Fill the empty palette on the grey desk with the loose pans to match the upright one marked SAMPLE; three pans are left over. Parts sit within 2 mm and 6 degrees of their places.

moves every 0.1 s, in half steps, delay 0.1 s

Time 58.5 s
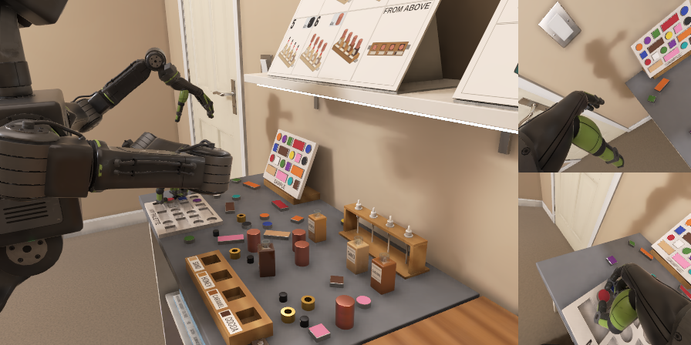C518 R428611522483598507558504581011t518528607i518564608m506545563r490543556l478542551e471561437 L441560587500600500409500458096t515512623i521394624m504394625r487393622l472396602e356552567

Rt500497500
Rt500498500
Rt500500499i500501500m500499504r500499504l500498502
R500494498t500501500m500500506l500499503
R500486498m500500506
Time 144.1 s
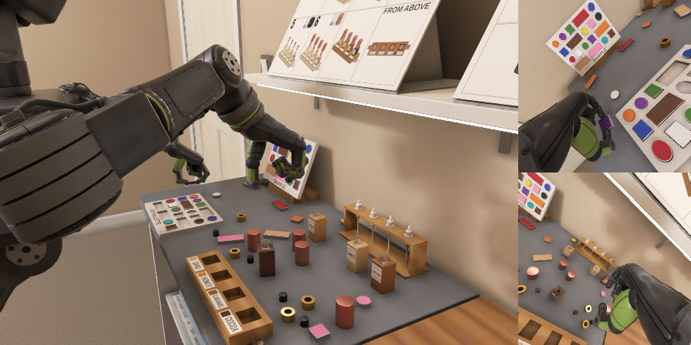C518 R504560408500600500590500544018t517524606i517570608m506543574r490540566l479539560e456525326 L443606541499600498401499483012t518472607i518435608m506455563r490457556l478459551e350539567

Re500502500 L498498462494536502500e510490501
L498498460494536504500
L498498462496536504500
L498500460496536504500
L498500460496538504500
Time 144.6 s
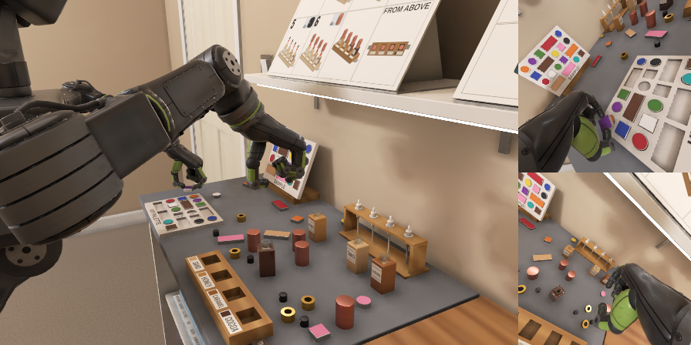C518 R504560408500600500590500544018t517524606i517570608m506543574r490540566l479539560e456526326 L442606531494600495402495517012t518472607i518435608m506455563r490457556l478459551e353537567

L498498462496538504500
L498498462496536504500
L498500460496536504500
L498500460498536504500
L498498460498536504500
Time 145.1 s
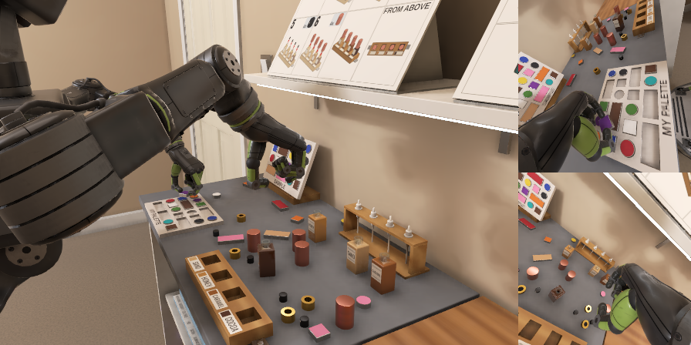C518 R504560408500600500590500544018t517524606i517570608m506543574r490540566l479539560e456526326 L442606520488599495413492549012t518472607i518435608m506455563r490457556l478459551e361536568

L498498460498536504500
L498500462498536506500e550488497
L498500462500536506500
L498500460500536504500
L498500460498536504500
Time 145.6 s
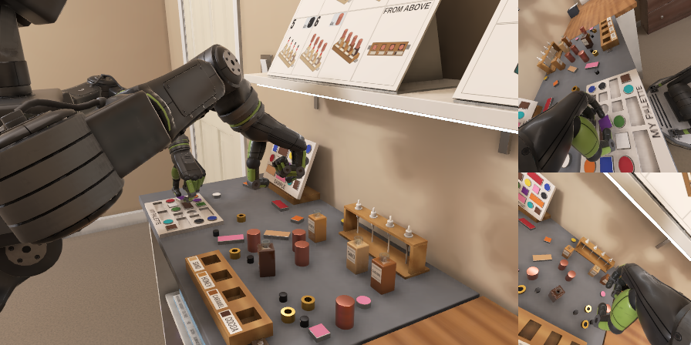C518 R504560408500600500590500544018t517524606i517570608m506543574r490540566l479539560e456525326 L441606511483599499433489573012t518472607i518435608m506455563r490457556l478459551e373534568

L496500462500534506500
L496502464500530506500
L498502470500524502500
L497506474500516502500
L497510482
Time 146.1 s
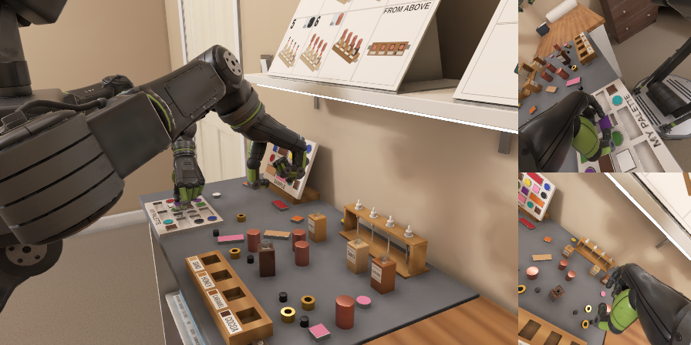C518 R504561408500600500590500544018t517524606i517570608m506543574r490540566l479539560e456525326 L441607500480598505459487590012t518472607i518435608m506455563r490457556l478459551e386534565

L498512492500502500500
hold
L498502500
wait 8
L496498500
hold
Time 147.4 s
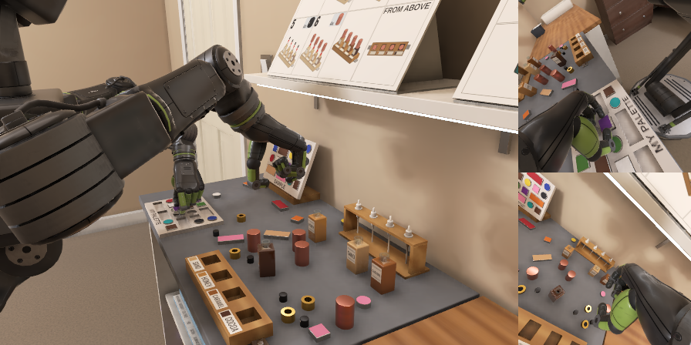C518 R504561408500600500590500544018t517524606i517570608m506543574r490540566l479539560e456525326 L441609499479598505460487591012t518472607i518435608m506455563r490457556l478459551e389535565

hold
hold
L498502502
L498506502500500502500
L498508502
L500506500
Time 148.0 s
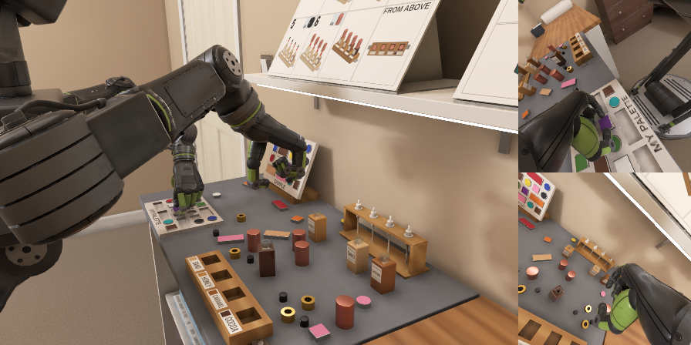C518 R504561408500600500590500544018t517524606i517570608m506543574r490540566l479539560e456525326 L440609499479598505460486591012t518472607i518435608m506455563r490457556l478459551e389536565

L502504498
L504500498
L502500500
L500502500500500498500
L496502500499500488500e484498505
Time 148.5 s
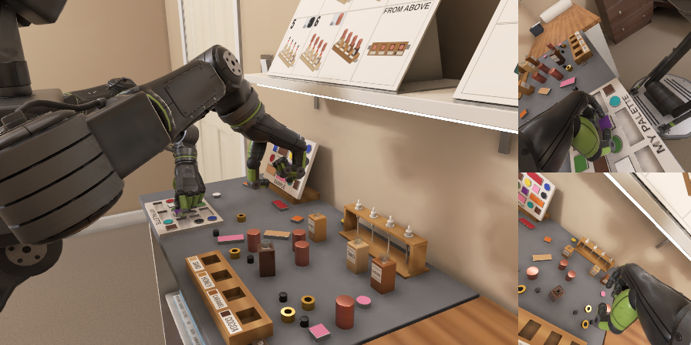C518 R504561408500600500590500544018t517524606i517570608m506543574r490540566l479539560e456525326 L441611499478597505461486591012t518472607i518435608m506455563r490457556l478459551e390536564

L494502500497500480500
L494500500497500484500
L496498500500500492500
L498498500
hold
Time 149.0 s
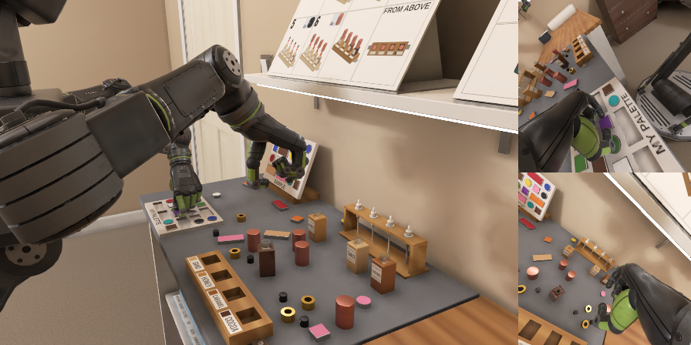C518 R504560408500600500590500544018t517524606i517570608m506543574r490540566l479539560e456525326 L441611499489599504459492591012t518472607i518435608m506455563r490457556l478459551e385537566

hold
Lt500496498i501506497
Lt500499499i500502499
Lt500501500i500499500
Lt500502500i500498500
hold
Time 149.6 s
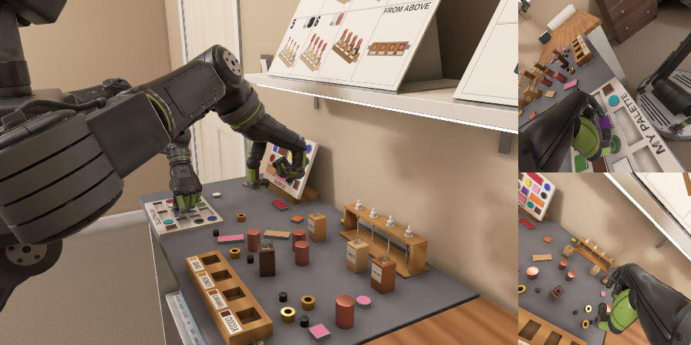C518 R504561408500600500590500544018t517524606i517570608m506543574r490540566l479539560e456525326 L441612499489599504459491591012t518472607i518435608m506455563r490457556l478459551e385537566

Li500498500m500500502r500501501l500501501
Lm500501506r500501502l500501504
L498494500t500499500r500502506l500501503
L500488500t499502500i499497500m500500506r500501504l501501506
L504476504m500500506r500503504
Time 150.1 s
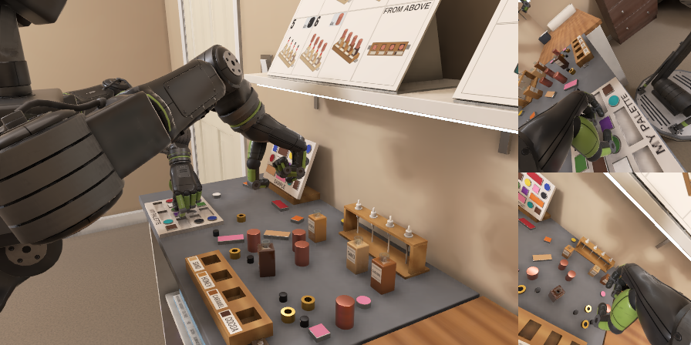C518 R504561408500600500590500544018t517524606i517570608m506543574r490540566l479539560e456525326 L441611499489599504459491591014t518474607i518432608m506456569r490459560l478460555e385537566

L510468505r500502504l501501504
L521462511
L527462515
L525466513r500499501e510482495
L519476509r500499501
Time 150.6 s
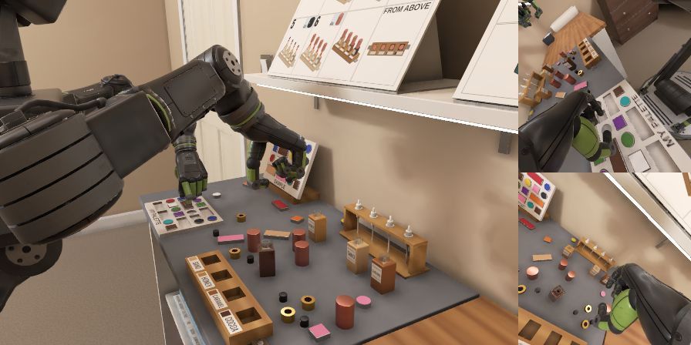C518 R504561408500600500590500544018t517524606i517570608m506543574r490540566l479539560e456525326 L446602501489599504459492591018t517476607i517430608m506456574r490461564l479461559e385534566

Lr500499501
hold
L498498500r500500501
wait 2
Lt500502504i499497506
Lt501511513i498486514
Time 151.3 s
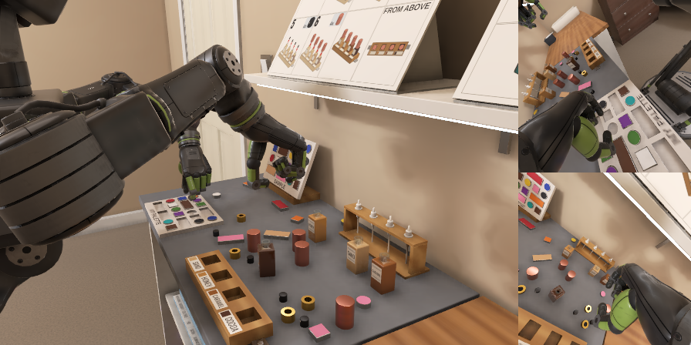C518 R504560408500600500590500544018t517524606i517570608m506543574r490540566l479539560e456526326 L448600502489599504459492591018t517476607i517430608m506456574r490460566l479461559e386532565

Lt501524517i498473515
Lt499529512i500471508
Lt500524503
Lt498512499i501493499
Lt498505498
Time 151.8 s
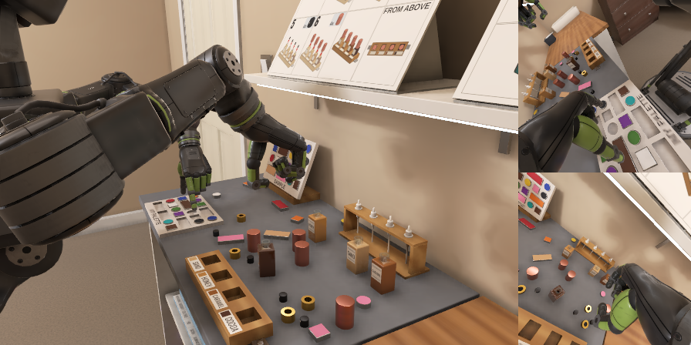C518 R504561408500600500590500544018t517524606i517570608m506543574r490540566l479539560e456526326 L448600502489599504459492591068t517509624i515396624m506456574r490460566l479461559e386532565

Lt498502499
Lt499491501i500505501
L506498502t500484502i500511502
L514498503t500488501i500514501
L530498504500502498500t500496501i500507501r500500499
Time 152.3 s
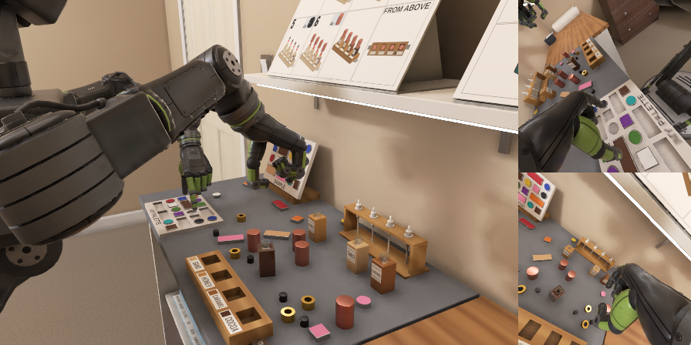C518 R504560408500600500590500544018t517524606i517570608m506543574r490540566l479539560e456526326 L449600502489599504459492591055t515500625i515403625m506456574r490460566l479461559e387532565

L546498507502502494500t500497500i500503500r500499500
L567498512501500490500t500497500i500501500
L585500513501500486500t500492500i500506500m500500499r500500499l500500499e549504481
L593500515503502484500t500501500i499500500m500500501r500501500l500500501e551504479
L593498515503502484500t500497500i500504500m500500499r500500499l500500499e551510477
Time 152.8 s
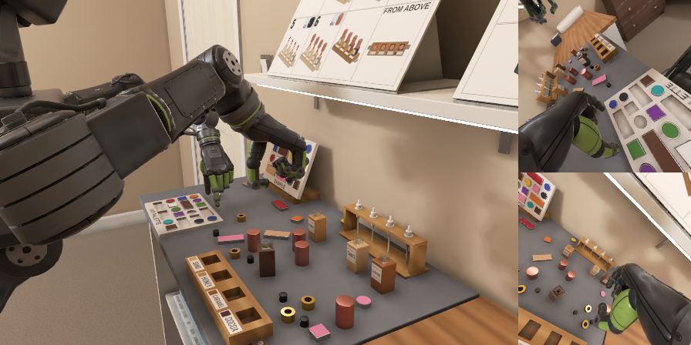C518 R504560408500600500590500544018t517524606i517570608m506543574r490540566l479539560e456526326 L466600505497600505460494591044t515493625i515412626m506456573r490460565l479461559e396533562

L591498515501502484500t500502500i500499500m500500501r500500501l500500501e551514475
L593498515503502484500t500497500i500504500m500500499r500499500l500500499
L593498515503500484500t500502500i500499500m500500501r500500501l500500501
L591500515503500484500t500502499
L585506515501502486500
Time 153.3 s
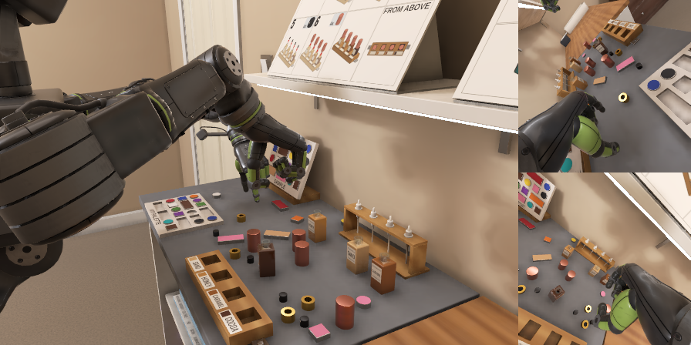C518 R504561408500600500590500544018t517524606i517570608m506543574r490540566l479539560e456525326 L490600508509599507461497592043t515493625i515413626m506456574r490460566l478461559e410537555

L577512512501502486500e544522463
L559518511501500490500
L540520508502500492500
L520516505
L504514502
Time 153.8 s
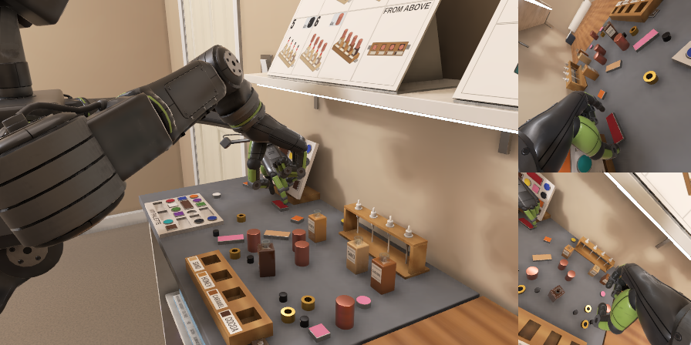C518 R504561408500600500590500544018t517524606i517570608m506543574r490540566l479539560e456526326 L509605511519598508462500592047t515495624i515412626m506456574r490460566l478461560e421544546

L498506502
hold
hold
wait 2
L498502500
L498508500
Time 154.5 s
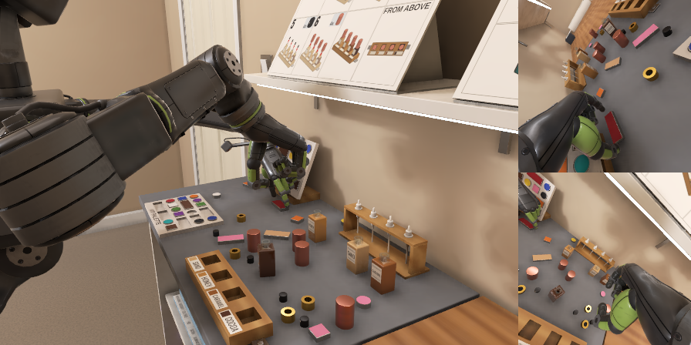C518 R504561408500600500590500544018t517524606i517570608m506543574r490540566l479539560e456526326 L509606511519598508462500592047t515496624i515412626m506456574r490460566l478461560e421545545

L498514500
L498514500
L498512500
L498508500
hold
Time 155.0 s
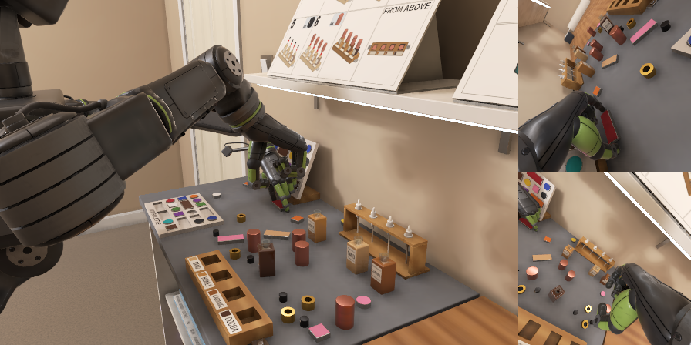C518 R504561408500600500590500544018t517524606i517570608m506543574r490540566l479539560e456526326 L509610511519598508461500592046t515496624i515412626m506456574r490460566l478461560e422547544

hold
Lt500493500i500504499
Lt500488500i500510499
L496502502t500498500i500501500
Lt501491500i501506500m500500499r500500499l501500499
Lt501485499i501512499m500500497r500500497l501500497
Lt502481498i502518498
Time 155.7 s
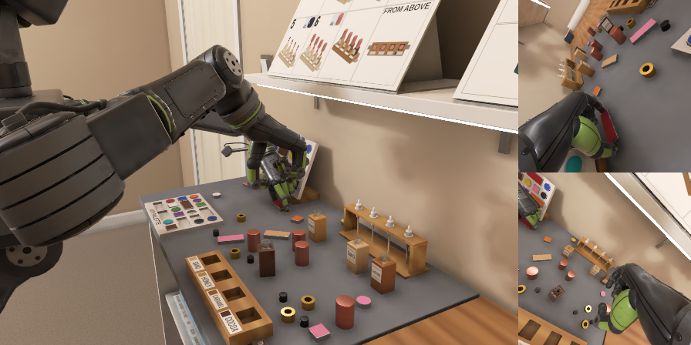C518 R504561408500600500590500544018t517524606i517570608m506543574r490540566l479539560e456526326 L509610511519598508461500592040t514491624i515416625m506456574r490460566l479461560e422548544

Lm500500497r500500497l501500497
L498496500t502481498i502518498m500500497r500500497l501500497
L498490500m500500497
L498476500m500500497r500500497l500500498
L496466500m500500497l500500498
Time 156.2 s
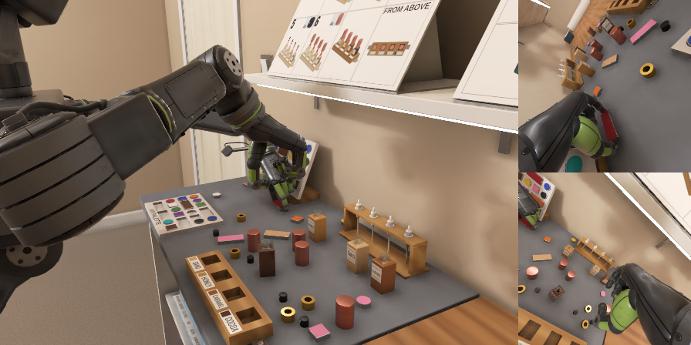C518 R504561408500600500590500544018t517524606i517570608m506543574r490540566l479539560e456526326 L509610511519598508462500592037t515489624i516417625m506456569r491460561l480461555e422547544

L496474500m500500497r499500497l500500498
hold
Lm500500497r500499498l500499499
hold
L496496500
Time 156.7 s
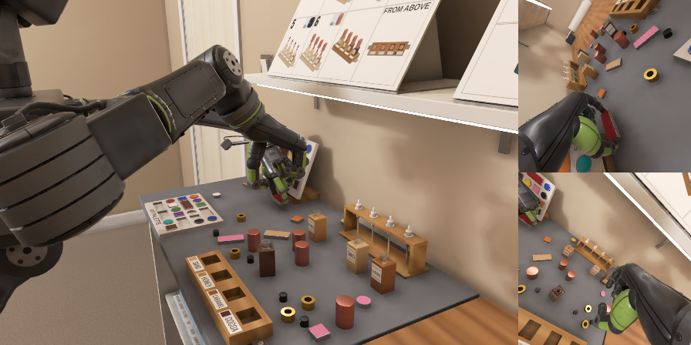C518 R504561408500600500590500544018t517524606i517570608m506543574r490540566l479539560e456526326 L509605511519598508462500592037t515489624i516417625m506456565r490460558l479461553e421545545

L488490503m500499499r499499499l500499499e496488506
L476486507
L453494515
L433508520r500498499l500499499
L441516517
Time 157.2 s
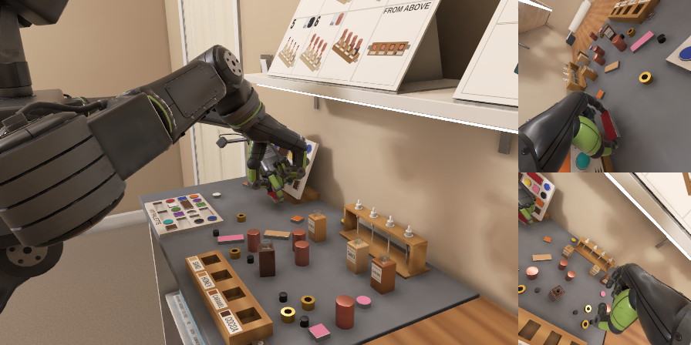C518 R504561408500600501590500544018t517524606i517570608m506543574r490540566l479539560e456526326 L504604512519598508462500592037t515489624i516417625m506455563r490459557l478459551e417543549

L463520510
L482520503500500502500
L494516500
L498512500
L498508500t501486499i500514499
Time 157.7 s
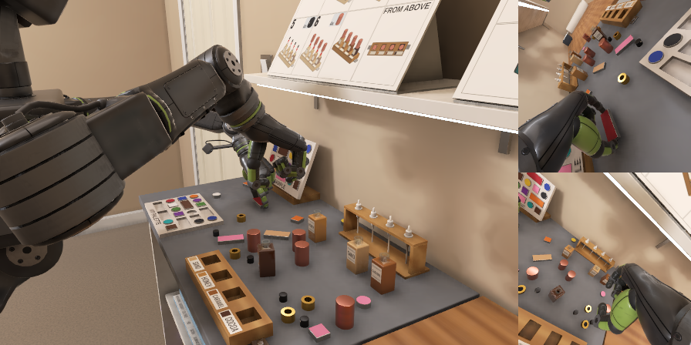C518 R504561408500600500590500544018t517524606i517570608m506543574r490540566l479539560e456526326 L496609515519598508461499592037t515489624i516417625m506455563r490457556l478458551e410545555

Lt500495500i500505500
Lt500501500i500499500
Lt500503500i501497500
Lt500505500i501495500
Lt500507500i500493500m500501505r500502504l500502504
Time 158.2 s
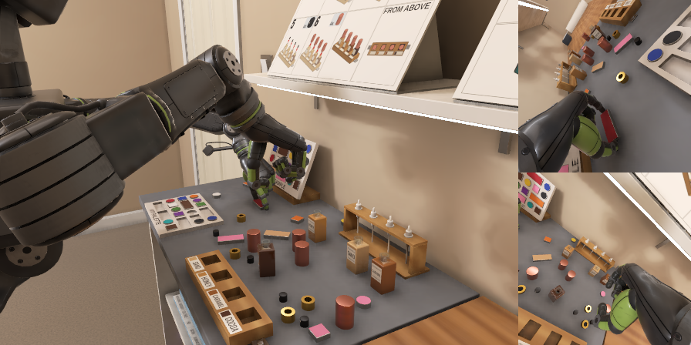C518 R504561408500600500590500544018t517524606i517570608m506543574r490540566l479539560e456526326 L496610515519598508461499592041t515491624i515415625m506455563r490457556l478458551e410545554

Li500492500m500501506r500501504l500501503
Lt501502500m500500506r500502507l501502505
Li500496500m500500506l501501503
L498494500m500500505r500500503
L498484500i500499500r500500502l500500502e502488500
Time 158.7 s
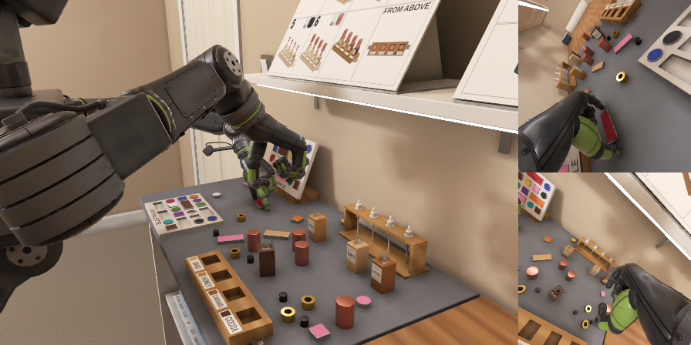C518 R504561408500600500590500544018t517524606i517570608m506543574r490540566l479539560e456526326 L496610515519598508461499592051t515497624i515407625m506456571r490460563l479461556e410545554

L498472502i500502500m500500502r500500502e498482502
L498464502i500503500l500500502e498476502
L498474500i500503500r500500501e496484502
Lr500500501l501500502e498494500
hold
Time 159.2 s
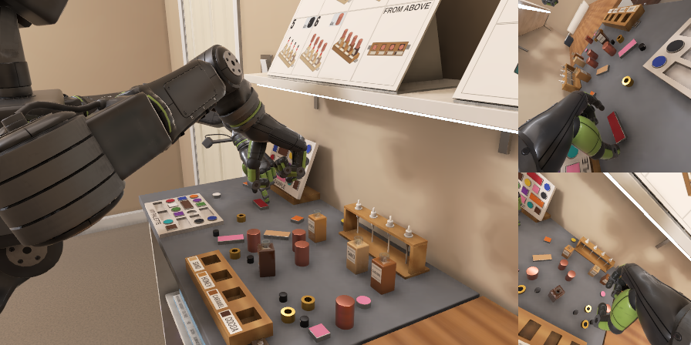C518 R504561408500600500590500544018t517524606i517570608m506543574r490540566l479539560e456526326 L496604515519598509461499592049t515497624i515409625m506456574r490459565l478461559e410541555

hold
hold
Lt500502500i500498500
Lt500506500i500493500
Lt500511500i500488500
Lt500513499i500488499
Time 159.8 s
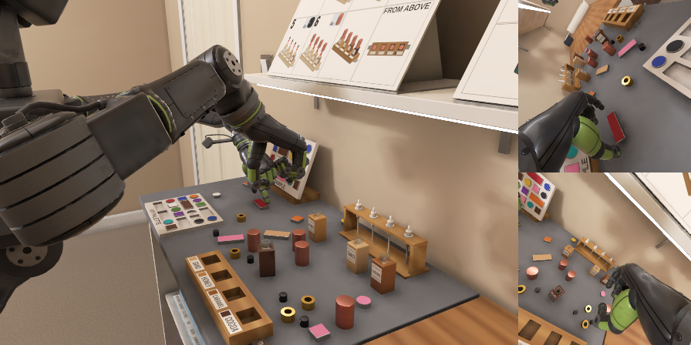C518 R504561408500600500590500544018t517524606i517570608m506543574r490540566l479539560e456526326 L496605515519598508461499592056t515501624i515404625m506456574r490459566l479461560e410541555

hold
hold
hold
hold
Lt500495501i500505501
Lt500489501i500512501
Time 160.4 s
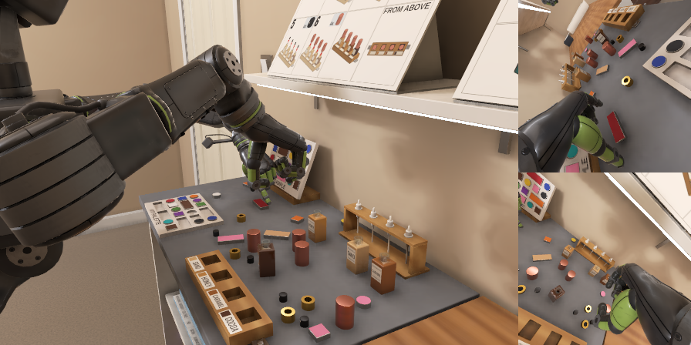C518 R504561408500600500590500544018t517524606i517570608m506543574r490540566l479539560e456526326 L496605515519598508461499592071t515512623i515396624m506456574r490459566l479461560e410541555

Lt500486500i500511500
Lt500488497i500507498
Lt500491494i500506493
Lt500494501i500505501m500500499r500500499l500500499
Lt500501501i500500499m500501500r500501500l500500499
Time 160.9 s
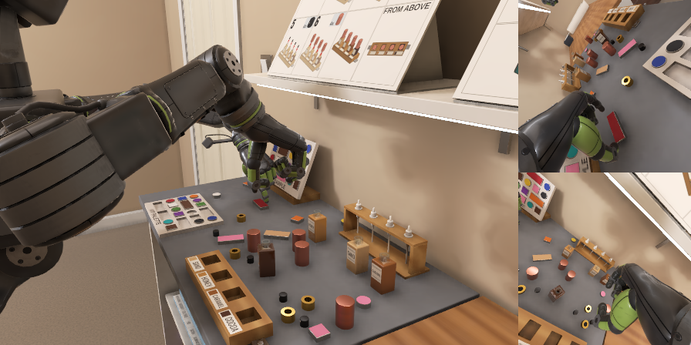C518 R504561408500600500590500544018t517524606i517570608m506543574r490540566l479539560e456526326 L496605515519598508461499592043t516493620i515414622m506456574r490459566l479461560e410541555

Lt500499496i500501495m500500501l500501500
Lt499494496i500504498m500500499r500500499l500500499
Lt499500497i500500497m500499500r500499500l500500501
Lt500499500i500501500l500499500
L498500502500498500500t500496499i500505498m500500499r500500499l500500499
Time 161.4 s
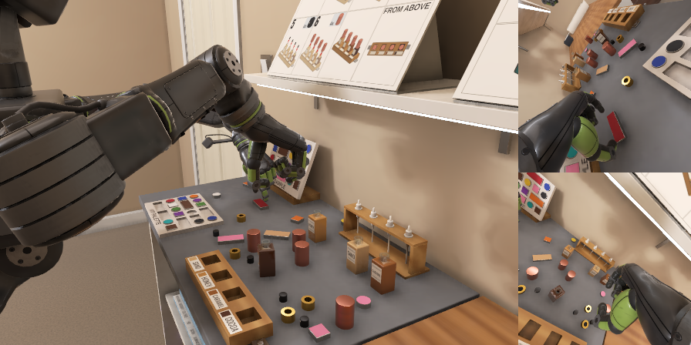C518 R504561408500600500590500544018t517524606i517570608m506543574r490540566l479539560e456526326 L496605515519598508461499592039t515490619i515416620m506456574r490460566l479461559e410541555

L496500502500496500500t501496493i501508488m500501500r500501500l501500500
L496500502500490500500t501492488i501508488r500500501l500500501
L498500502498482502500t501494490i501506492m500500501r500500501l500500501
L498500500498474502500t501493494i501505498
L498500500498468502500t500499499i501505499
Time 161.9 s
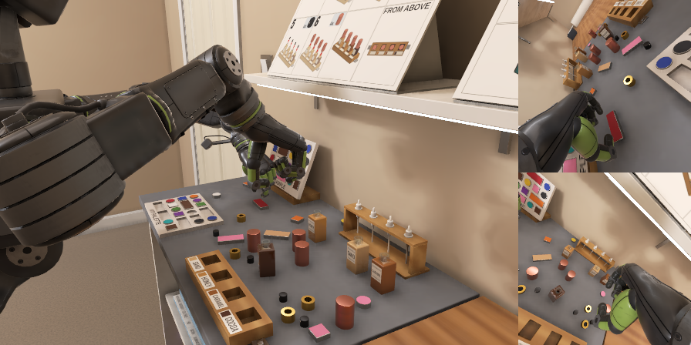C518 R504561408500600500590500544018t517524606i517570608m506543574r490540566l479539560e456526326 L496605515516598510452499588024t516481608i516427608m506457574r490460566l478461560e409541555

L498500500496466502500t500498499i501507498m500500498r500500498l500500498
L498500500496466504500t500498500i500501500m499500500r499500500l501500500
L498500500496466504500t500497500m500500501r500500501
L498500500496466502500m500500501r500500501l500500501e506466494
L498500502496466502500
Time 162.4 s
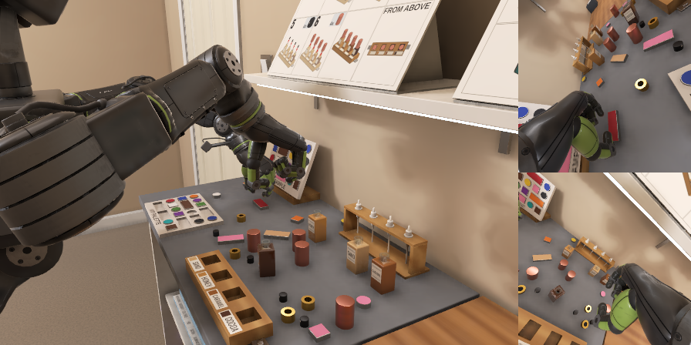C518 R504561408500600500590500544018t517524606i517570608m506543574r490540566l479539560e456526326 L495606515510599511427500569018t517477607i517431608m506457574r490460566l479461560e408535556

L498500502496464502500
L498502502496464502500
L498500500496466502500
L498500500496464502500e506498496
L498500500496464502500
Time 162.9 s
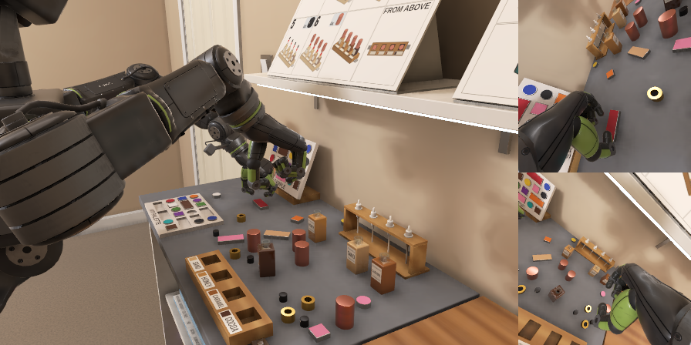C518 R504561408500600500590500544018t517524606i517570608m506543574r490540566l479539560e456526326 L495607516505599511411500545018t517476607i517431608m506456574r490460566l478461560e410526553

L496502504496464502500
L498500502494464502500
L498500502494464500500
L498500502496466500500
L498500502496466500500e510502493
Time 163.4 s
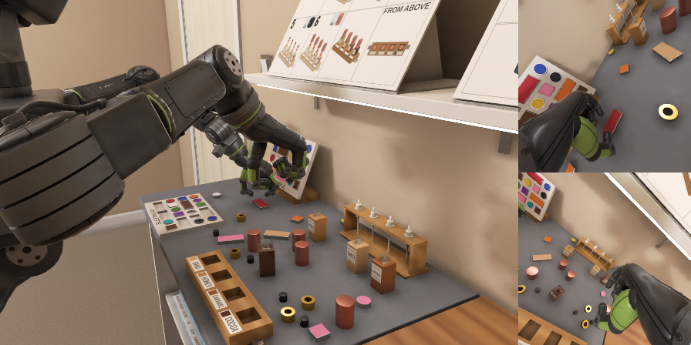C518 R504561408500600500590500544018t517524606i517570608m506543574r490540566l479539560e456526326 L495607516501600507400500510018t517476607i517431608m506456574r490460566l478461560e411528553

L498500502496464500500
L496500502496464498500
L496502502496466498500
L498502502496468498500
L498502502496470500500
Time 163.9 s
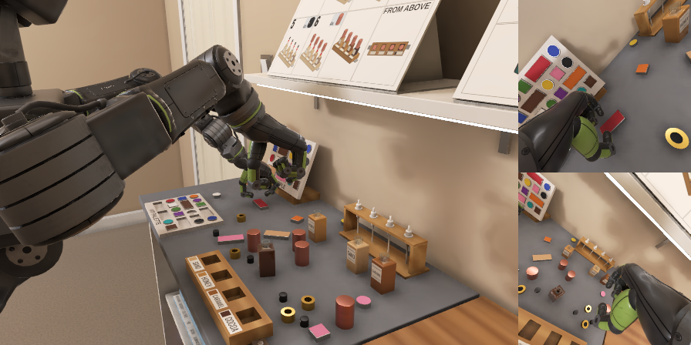C518 R504561408500600500590500544018t517524606i517570608m506543574r490540566l479539560e456526326 L495608517500600503402501478018t517476607i517431608m506456574r490460566l478461560e413529552

L498500500498476500500e513498489
L498498502498482498500
L496502502498488498500
L496506502
hold
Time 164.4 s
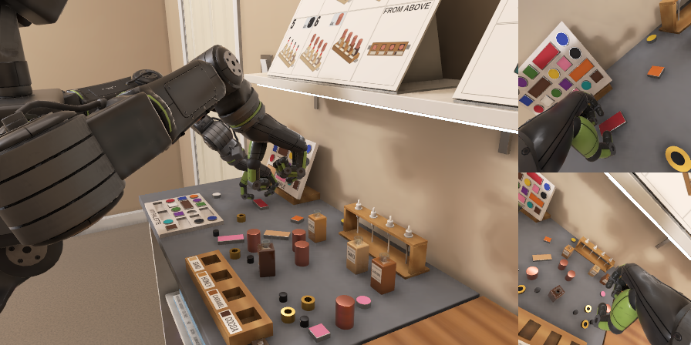C518 R504561408500600500590500544018t517524606i517570608m506543574r490540566l479539560e456526326 L495609517500600501408501461018t517476607i517431608m506456574r490460566l478461560e415530550

hold
L498500500
hold
hold
hold
L502510498
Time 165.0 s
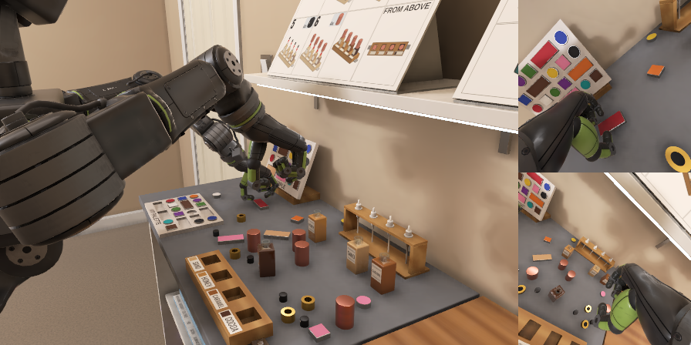C518 R504561408500600500590500544018t517524606i517570608m506543574r490540566l479539560e456526326 L495609517500600501408501461018t517476607i517431608m506456574r490460566l478461560e415531550

L504522496
L504522496500502500500
L500512500
hold
hold
